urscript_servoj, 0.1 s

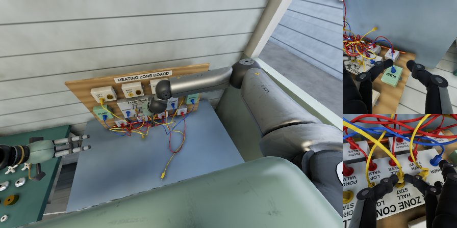R joints 85 24 -101 107 -53 -40 70, 585 22 228, 57 26 -78, -12 96 24, 6, tips 0 -11 143, 23 78 145, 0 13 145, -23 77 145. L joints 122 105 -123 129 -62 3 23, 414 369 272, 39 -38 -84, 12 93 -36, 25, tips 0 22 145, 23 -103 129, 0 -20 147, -23 -103 129. Torso joints 858. Base. Camera 126 -16 776, 58 -15 -80, -24 -97 0
servoj([1.4861, 0.4123, -1.7669, 1.8723, -0.9271, -0.6971, 1.2173]) # right
rq_move(242) # right
set_thumb([0.000, -0.011, 0.143]) # right
set_index([0.023, 0.078, 0.145]) # right
set_middle([0.000, 0.013, 0.145]) # right
set_ring([-0.023, 0.077, 0.145]) # right
servoj([2.1226, 1.8340, -2.1469, 2.2593, -1.0834, 0.0462, 0.4046]) # left
rq_move(205) # left
set_thumb([0.000, 0.022, 0.145]) # left
set_index([0.023, -0.103, 0.129]) # left
set_middle([0.000, -0.020, 0.147]) # left
set_ring([-0.023, -0.103, 0.129]) # left
set_torso([0.858])
set_base([0.000, 0.000, 0.0000])

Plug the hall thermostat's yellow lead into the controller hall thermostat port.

servoj([1.4869, 0.4080, -1.7622, 1.8473, -0.9253, -0.6849, 1.2082]) # right
rq_move(255) # right
set_thumb([0.000, 0.022, 0.121]) # right
set_middle([0.000, -0.037, 0.102]) # right
rq_move(204) # left
set_middle([0.000, -0.021, 0.147]) # left
